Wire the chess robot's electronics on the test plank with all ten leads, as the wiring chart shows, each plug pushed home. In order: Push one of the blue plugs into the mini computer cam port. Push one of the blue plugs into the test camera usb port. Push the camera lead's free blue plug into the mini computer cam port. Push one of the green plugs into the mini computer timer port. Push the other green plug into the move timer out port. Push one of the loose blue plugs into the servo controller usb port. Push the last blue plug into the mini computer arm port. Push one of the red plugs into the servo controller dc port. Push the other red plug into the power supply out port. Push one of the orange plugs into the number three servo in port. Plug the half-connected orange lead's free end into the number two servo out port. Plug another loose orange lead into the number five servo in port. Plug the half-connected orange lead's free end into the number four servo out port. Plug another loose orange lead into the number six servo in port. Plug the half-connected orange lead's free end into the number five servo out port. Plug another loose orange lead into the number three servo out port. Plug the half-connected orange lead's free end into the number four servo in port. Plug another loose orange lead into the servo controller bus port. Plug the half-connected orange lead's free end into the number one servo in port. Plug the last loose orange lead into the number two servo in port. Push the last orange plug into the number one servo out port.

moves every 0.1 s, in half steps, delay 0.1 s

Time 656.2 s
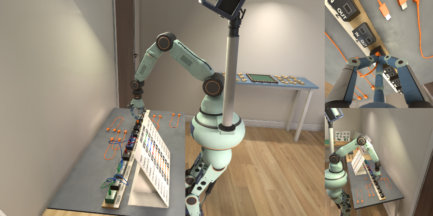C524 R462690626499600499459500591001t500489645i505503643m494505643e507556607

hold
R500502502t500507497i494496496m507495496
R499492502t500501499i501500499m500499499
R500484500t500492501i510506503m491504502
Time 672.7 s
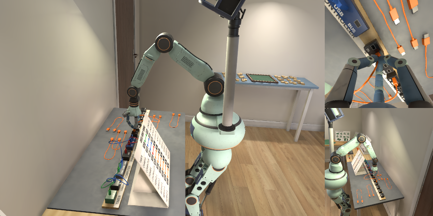C524 R459690595499600499458501591001t500489645i506503644m494505643e504554590

hold
hold
R500502500t500508496i492495495
R500492500t500503498i497499498m502498499
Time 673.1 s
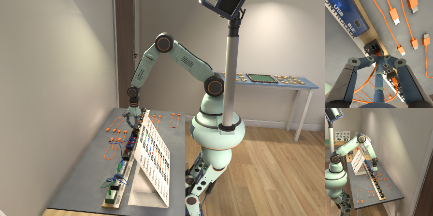C524 R459690595499600499458501591001t500489645i505503644m494505643e505554590

R500484500t500494500i507504501m493503502
R500474500t500489501i514508502m487506502
R502468500t500488502m486507503
R500462502t500493501m491505502
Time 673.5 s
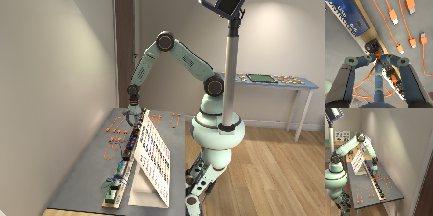C524 R460685595499600499458500591022t500480646i516509646m483509646e507550590

R500452502m497502501
R500444500
R500446500
R500456500
